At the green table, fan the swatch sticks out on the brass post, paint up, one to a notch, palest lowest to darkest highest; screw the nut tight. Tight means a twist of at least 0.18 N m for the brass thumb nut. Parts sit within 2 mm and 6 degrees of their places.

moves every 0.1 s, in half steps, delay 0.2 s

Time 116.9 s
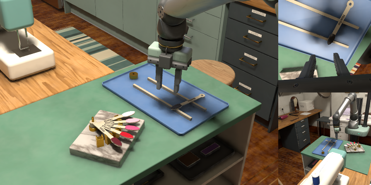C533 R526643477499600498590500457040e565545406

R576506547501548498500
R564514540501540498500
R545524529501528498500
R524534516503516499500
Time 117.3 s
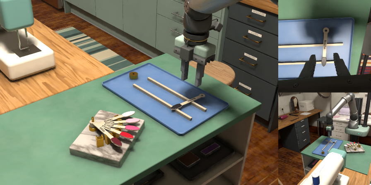C533 R544644488499600499568500426040e568545410

R510532506
R504514501500502500500
R500502500
hold
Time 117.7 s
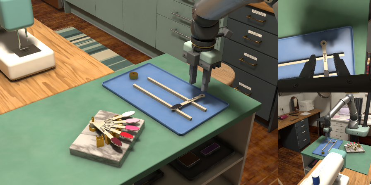C533 R549650491500600500559500419040e568548414

hold
hold
R500520500501500498481
R500538500
R499540502
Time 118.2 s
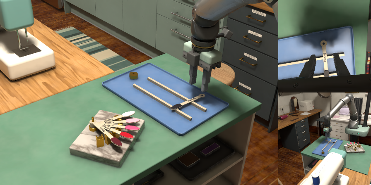C533 R548650491500600500559500419037e568548414

R499530502
R498524499
R498518499
R500508500
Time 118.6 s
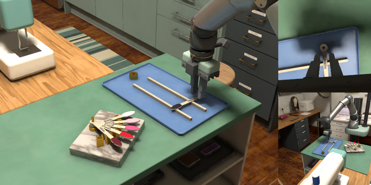C533 R548658492501600500559500419021e566551417

hold
R500500500
hold
R500500500500500500479
hold
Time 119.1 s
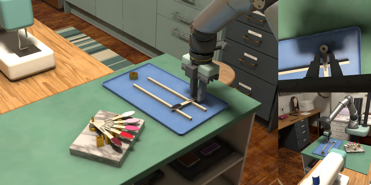C533 R548660492500600500559500419021e566552418

hold
hold
R500496500
R500474500
R496446499500498500500
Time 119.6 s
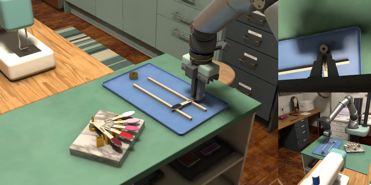C533 R548660492500600500559500419010e566552418

R480422486499490502500
R455416471500478500500
R428442454498464499500
R405480441498454499500
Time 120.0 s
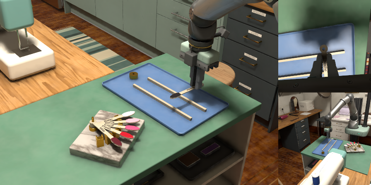C533 R545647490500600500563501423010e568548413

R397498435500448500500
R394500432500446500500
R394500432500448500500
R396500433500448500500
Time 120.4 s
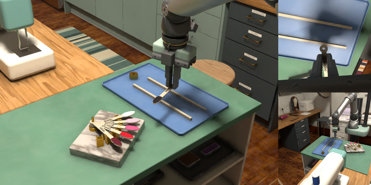C533 R524641476500600500587500450010e565544405

R396500433500448500500
R395502434499448502500
R395500434499448502500
R399500436500450500500
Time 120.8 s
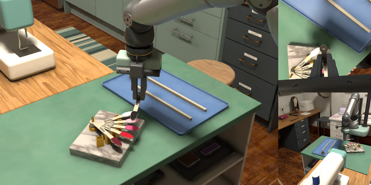C533 R501641461500600500599500489010e558546401

R413504444500456500500
R432510456500466500500
R455516471500478500500
R474522483499488502500
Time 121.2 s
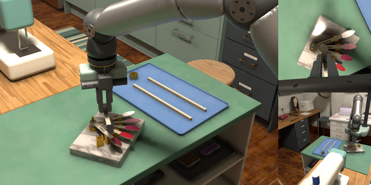C533 R480642448500600500597500524010e549551398

R490516494499494502500
hold
R500500500
hold
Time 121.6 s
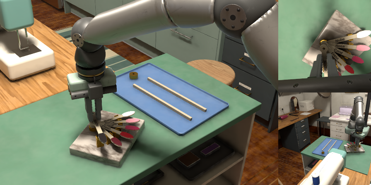C533 R475646445500600500594500533010e545554398

hold
R500504500
R500510500
R500512500
R500510500
R500510500
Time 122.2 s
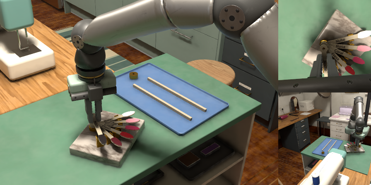C533 R475647445500600500594500533010e545554399

R500512500
R500514500
R500516500
hold
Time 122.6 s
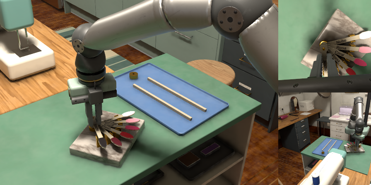C533 R475649445500600500594500533010e545555399

R500502500
hold
hold
R500500500500502500510
R500500500500502500508
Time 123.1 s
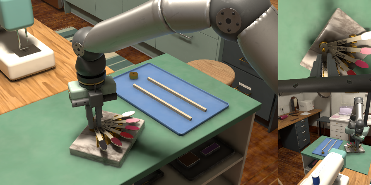C533 R475651445500600500594500533010e544556399

hold
hold
R501488503
R503466508500498500500
